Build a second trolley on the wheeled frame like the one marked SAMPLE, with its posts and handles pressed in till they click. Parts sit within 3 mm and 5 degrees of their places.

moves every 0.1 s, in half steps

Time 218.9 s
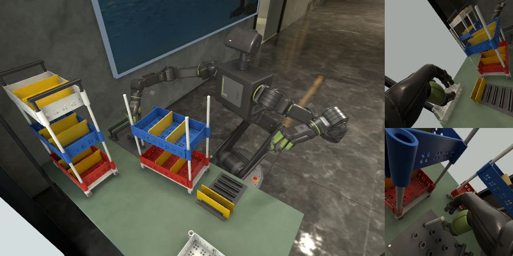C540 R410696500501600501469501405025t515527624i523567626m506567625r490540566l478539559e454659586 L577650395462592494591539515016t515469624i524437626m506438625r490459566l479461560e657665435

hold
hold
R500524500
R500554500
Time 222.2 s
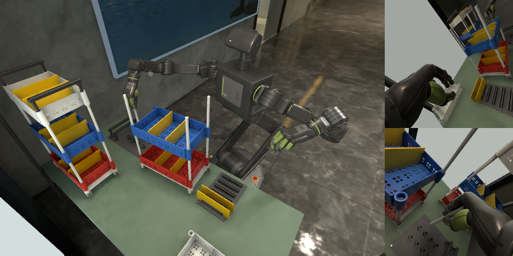C540 R412663500500600499464499407002t515538624i524553625m506557625r490540558l478541553e452646583 L577650395462592494591539515016t515469624i524437626m506438625r490459566l479461560e657665435

R532384495500504500500
R544386493r499501499l500500499
R555394492500502500500
R569406488500502500500
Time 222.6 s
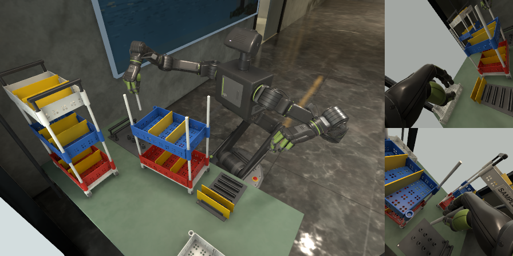C540 R421639499499600499462499407002t515538624i524553625m506557625r490541556l478542551e452636577 L577650395462592494591539515016t515469624i524437626m506438625r490459566l479461560e657665435

R581422487500504498500r500502499e504456485
R583446485e505466491
R573472486498502500500e504478496
R549500491
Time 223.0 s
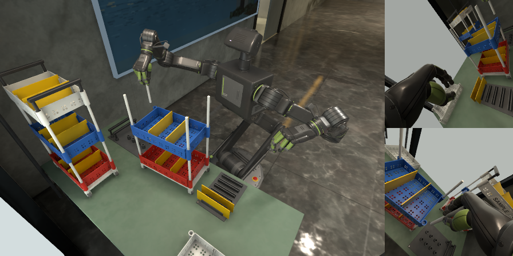C540 R438627495499600498460498408002t515538624i524553625m506557625r490543556l478542551e453628575 L577650395462592494591539515016t515469624i524437626m506438625r490459566l479461560e657665435

R526516497
R508518501
R500510502
hold
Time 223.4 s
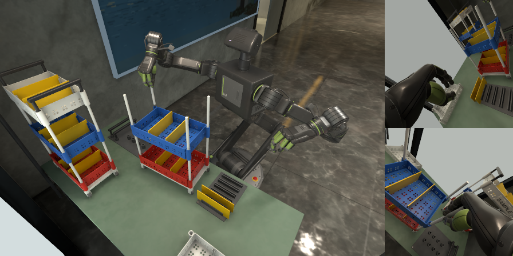C540 R441630495499600498460498408002t515538624i524553625m506557625r490543556l478542551e452630576 L577650395462592494591539515016t515469624i524437626m506438625r490459566l479461560e657665435

hold
hold
R498508502498500500500
R498514502494500501500
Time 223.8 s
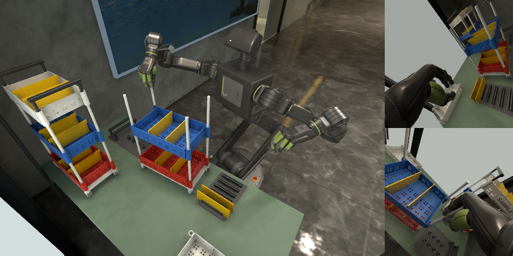C540 R441631495499600497460497408002t515538624i524553625m506557625r490543556l478542551e452630577 L577650395462592494591539515016t515469624i524437626m506438625r490459566l479461560e657665435

R498514502
R500512502
R500514502t500510497
R498516502
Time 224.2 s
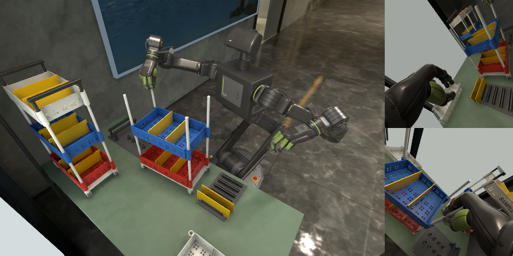C540 R441634495499600495460495408002t515538624i524553625m506557625r490543556l478542551e452633579 L577650395462592494591539515016t515469624i524437626m506438625r490459566l479461560e657665435

R498512502
hold
hold
hold
R498508500
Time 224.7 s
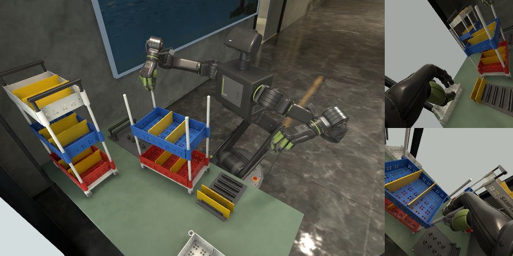C540 R441636495499600495460495408003t515538624i524553625m506557625r490543556l478542551e452634580 L577650395462592494591539515016t515469624i524437626m506438625r490459566l479461560e657665435

R498520500
R498526500
R498526500
R498532500500500500500
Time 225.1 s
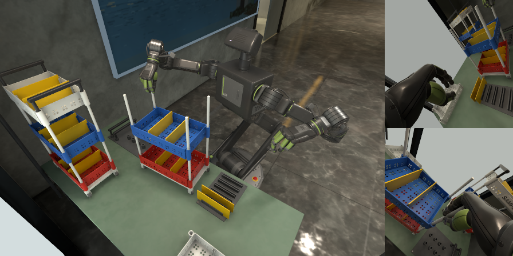C540 R441639494498600494460494408002t515538624i523552625m505557624r490543556l478542551e452636581 L577650395462592494591539515016t515469624i524437626m506438625r490459566l479461560e657665435

R496538500t499511496m501495498
R494542501
R494546499t501512496m500495499
R494546499
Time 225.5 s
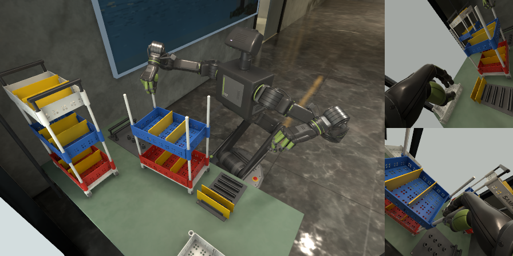C540 R442641494497600493460493409002t516536624i523550624m506556624r490543556l478542551e452638582 L578650395461592494591539515016t515469624i524437626m506438625r490459566l479461560e657665435

hold
hold
hold
R492534501t500510497m500497499 L471512493500494500500t500506500i500494500m500494500
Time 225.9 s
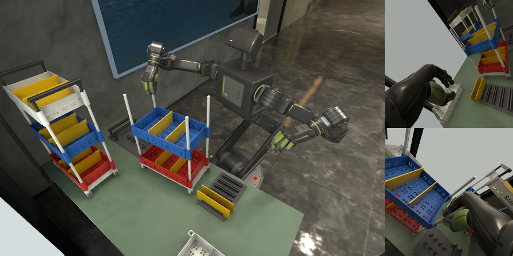C540 R442642494498600494460494408002t516536625i523550624m506556624r490543556l478542551e452638582 L577650395461592494591539515016t515469624i524437626m506438625r490459566l479461560e657665435

R492526501t500503499i500499500m500499500 L446528484500488498500t500509500i500491500m500491500
R492508501t499499500i500501500m500501500 L427542474500484498500
R494500503t499497500i500504500m500504500 L416550467500480500500
R496492502t499496500i500506500m500506500 L407558458500478500500e484474467
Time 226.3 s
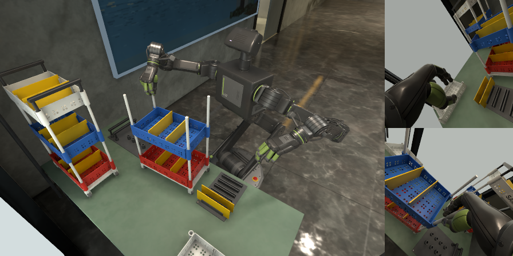C540 R441642494499600496460496408005t517533625i523550624m506557625r490543556l478542551e452638581 L564658389463593491589538525033t515477624i524429626m506429625r490459566l479461560e657661433

R496482502t499491499i501517501m500512500r500498504l501498502 L406562452500476500500e471470455
R498462502t498491499i501516501m500508501l501498505 L411564443500474500500
R500440502t499496500i501511501r500498507l500499504 L418564434498474500500
R500420502i500503500r500500504l500499503 L426568426498474500500
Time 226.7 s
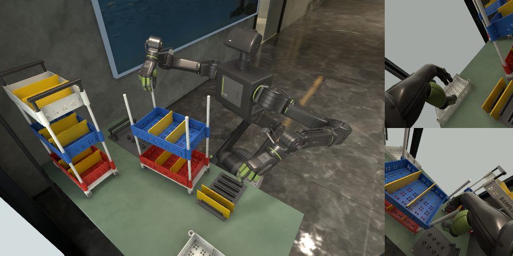C540 R441633494499600495460495408027t515525624i524567625m506567625r490541561l478540555e452634579 L543674374467593484583537543034t515478624i524428626m506429625r490459566l479461560e649653422

R500406502t500502500r500500502l500500502 L433568421500474500500
R501402510i500499500r500500502e511438475 L440568414500474500500
R505408526498500502500r500500502l501500502 L448568409498474500500
R507440566492502505500 L458570408498474498500
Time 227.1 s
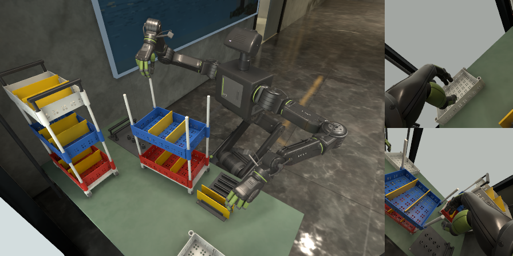C540 R441613497498600494460494408025t515527624i524567625m506567625r490541564l479539557e454622574 L531690355471593479574536557034t515478624i524428626m506429625r490459566l479461560e635646410

R511478603490504505500r500500502l500500502 L464572407498474498500
R512506625489504505500l500500502 L470574409498474500500
R514518625489504505500 L476578412498474500500
R515526621490504505500r500499501 L485584421500476500500e413514473
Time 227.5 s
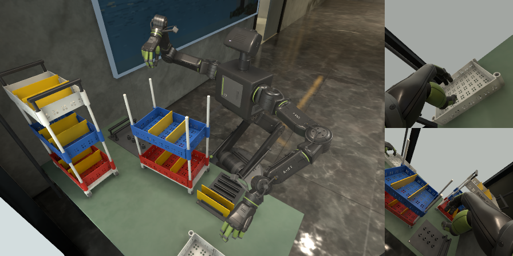C540 R443614519494599486458485410025t515527624i524566625m506567625r490541565l478539559e457629594 L526704338476594474564535568034t515478624i524428626m506429625r490459566l479461560e617644401

R515532617490504505500 L491586437500480500500
R515536617490502505500e574546629 L496576460498486500500
R514542615489502505500 L500564482
R516548613489504505500 L501534494498498500500
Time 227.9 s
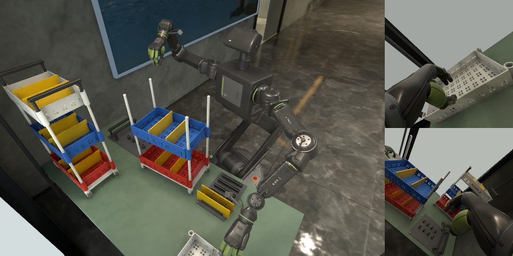C540 R445622543489597479457476413025t515527624i524566625m506567625r490540566l478539560e473639621 L525721329479594472557535574034t515478624i524428626m506429625r490459566l479461560e605651399

R514554609490504505500 L504512498
R513560605490504505500e655520594 L502498500
R511566601490504505500
R510568589490504505500
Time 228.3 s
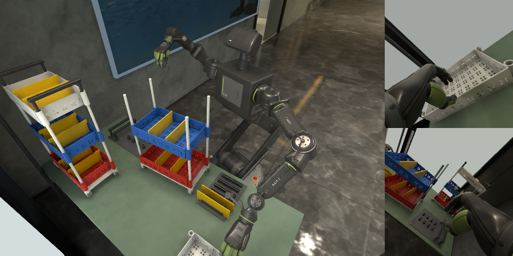C540 R448636568484594471455467417025t515527624i524566625m506567625r490540566l478539560e505644642 L525723329479593472557536574034t515478624i524428626m506429625r490459566l479461560e605652399

R507568580490504505500
R505562564492502503500
R505550548494502503500
R503528526
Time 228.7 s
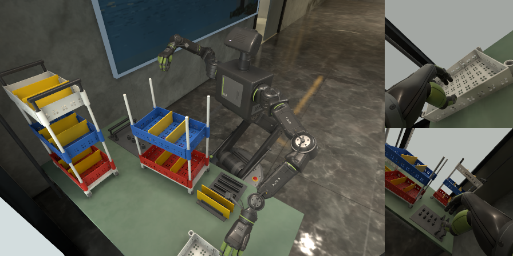C540 R450649580480592466455461420025t515527624i524566625m506567625r490540566l478539560e524651646 L525723329479593472557536574034t515478624i524428626m506429625r490459566l479461560e605652399

hold
hold
hold
hold
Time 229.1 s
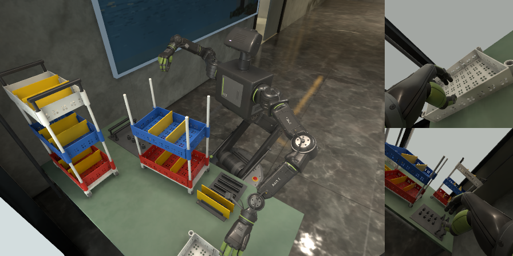C540 R450649580480592466455461420025t515527624i524566625m506567625r490540566l478539560e525651646 L525723329479593472557536574034t515478624i524428626m506429625r490459566l479461560e605652399

L498524498t500495500i500506500m500505500
L498550496
L498566498t500495500i500506500m500505500
L498564498t500496500i500506500m500505500
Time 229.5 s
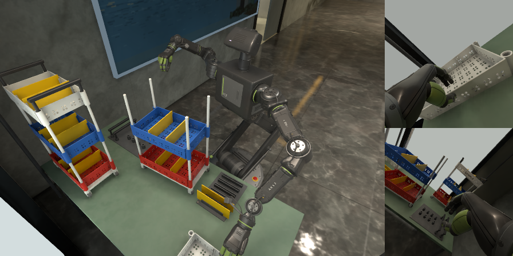C540 R450649580480592466455461420025t515527624i524566625m506567625r490540566l478539560e525651646 L525733328479594472557535574024t515473624i524435626m506434625r490459566l479461560e602658399

L500558500t500496500i500506500m500505500
L500548500t500496500i500506500m500505500
L500528500t500496500i500506500m500505500
L498512500t500496500i500506500m500505500
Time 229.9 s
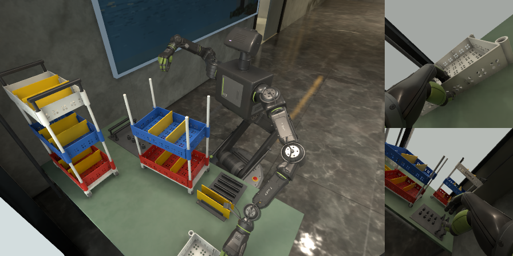C540 R450649580480592466455461420025t515527624i524566625m506567625r490540566l478539560e525651646 L525742328479593472557536574012t515468624i524442626m506440625r490459566l479461560e599666401

L500502500t500496500i500506500m500505500
Lt500496500i499507500m500505500
L500502500t500496500m500505500
Lt500496500i499502499m500505500
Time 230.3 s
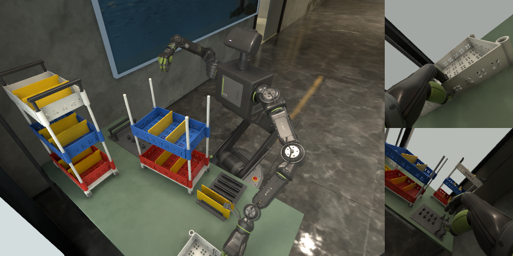C540 R450649581480592466455461420025t515527624i524566625m506567625r490540566l478539560e525651646 L525742328479593471557536574004t515465625i524446627m506446626r490459566l479461560e599667401

Lt501490497i498509497m500504498
Lt504468484i495520491m499513491r500500498l500500498
L500500500t508451467i492527484m498521484r500500497
L498490498t510448461i492527483m498522484r500500497l500500497
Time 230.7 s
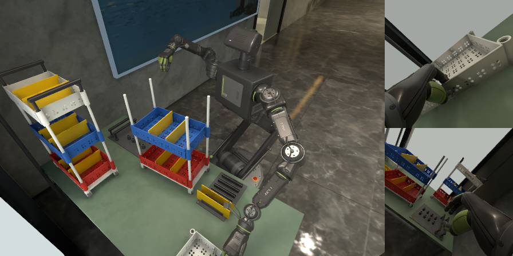C540 R450649581480592466455461420025t515527624i524566625m506567625r490540566l478539560e525651646 L525742329479594472557535574000t515462624i523451625m506450623r490459564l479460558e599666401

L498474496t510449462i492527484m498522484r500500497
L498456498m498523484r500500497l501500498
L500446500t510451463m498524483r500500497l501499498
L500440500r500500497l501499498
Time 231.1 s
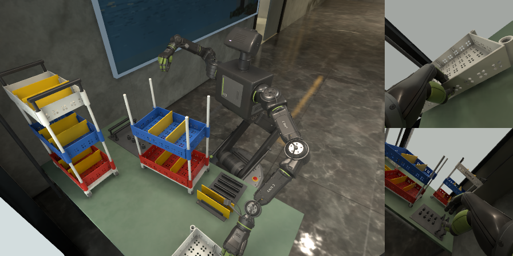C540 R450649580480592466455461420025t515527624i524566625m506567625r490540566l478539560e525651646 L525733328479594472557535574000t515461623i523451625m506449624r490459560l479460555e601661399

L502442500
L500462500r500499497l500500498
Le500484498
Ll500500498
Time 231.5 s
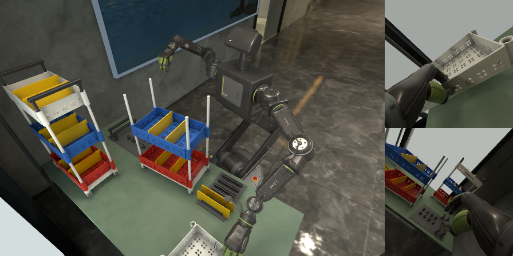C540 R450649580480592466455461420025t515527624i524566625m506567625r490540566l478539560e525651646 L525727328479594472557535574000t515461623i523451625m506449624r490459557l479460553e603655399

hold
Lr499499499l500499499
L500496500
R498492502 L500490500498500502500
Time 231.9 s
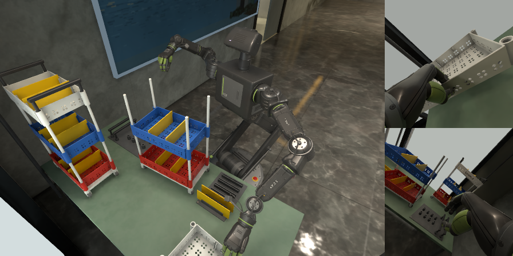C540 R450649580480592466455461420025t515527624i524566625m506567625r490540566l478539560e525651646 L525727328479594472557535574000t515461623i523451625m506449624r490458557l478459552e603654399

R498482502e498486500 L500480500e504488502
R500472500e500472500 L500468500e502472500
R500462498e500464500 L498456498e502462500
R500452500e494462501 L498450500e504458500
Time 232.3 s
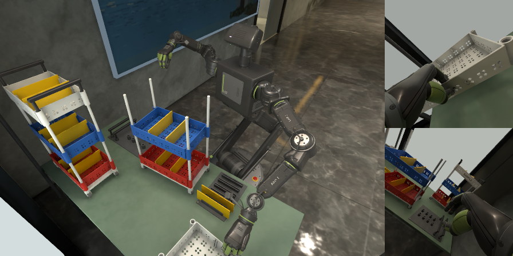C540 R449642580480592466455461420025t515527624i524566625m506567625r490540566l478539560e525646646 L525720328478593472557536574000t515461623i523451625m506449624r490458557l478459552e603649399

R500454502e496464500 L500452500e504462500
R500466502e500466500 L500462500e502468502
R500464500e502462500 L500462500e500464500
R500460498e500460500 L500458500e500462500
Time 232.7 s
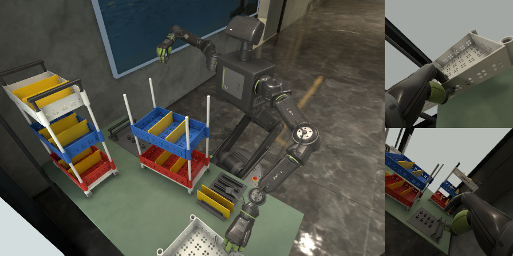C540 R450633580480592466455461420025t515527624i524566625m506567625r490540566l478539560e524638646 L525712328478593472557536574000t515461623i523451625m506449624r490458557l478459552e603640399

R500460500e500460500 L500458500e502462500
R500464500e500464500 L500462500e500466500
R500462502e500464500 L498460500e502466502
R500458502e500460500 L500454500e502462502
